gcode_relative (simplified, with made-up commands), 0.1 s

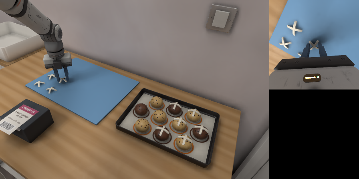R 639 278 35, 0 0 -100, 71 -70 0, 29. Base. Camera 182 -363 558, 68 37 -63, 50 -86 4

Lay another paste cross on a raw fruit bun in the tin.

G91 G1 X0.9 Y-13.3 Z17.4 A-0.2 B0.0 C-3.7 S26.2
